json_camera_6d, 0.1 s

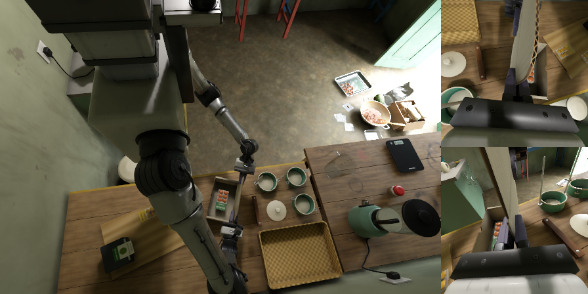R 65 319 989, 19 -83 53, 98 20 -4, 8. L 103 165 1010, -20 96 22, -98 -21 4, 3. Base. Camera 1192, 4 -38 -93
{"right": {"position": [0.065, 0.319, 0.989], "rotation": [0.071, -0.526, -0.847, 0.979, 0.200, -0.042], "gripper": 0.008}, "left": {"position": [0.103, 0.165, 1.010], "rotation": [-0.087, 0.205, -0.975, -0.976, -0.213, 0.042], "gripper": 0.003}, "base": [0.000, 0.000, 0.000]}

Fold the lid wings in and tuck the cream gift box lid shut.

{"right": {"position": [0.066, 0.319, 0.989], "rotation": [0.073, -0.526, -0.848, 0.977, 0.207, -0.044], "gripper": 0.005}, "left": {"position": [0.102, 0.165, 1.010], "rotation": [-0.085, 0.207, -0.975, -0.976, -0.213, 0.040], "gripper": 0.018}, "base": [0.000, 0.000, 0.000]}
